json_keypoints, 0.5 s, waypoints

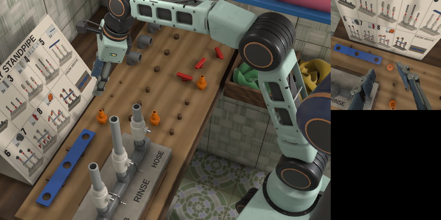R 599 134 227, 26 23 -94, 74 -67 4, 58. Base. Camera -91 674 1156, 40 -48 -78, -77 -63 0
{"arm": {"points": [568.3, 106.0, 339.5, 570.2, 160.1, 225.4, 628.4, 107.7, 228.4]}, "base": [0.0, 0.0, 0.000]}

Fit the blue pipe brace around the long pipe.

{"arm": {"points": [582.1, 183.4, 268.4, 552.4, 223.8, 152.6, 629.9, 211.9, 155.1]}}
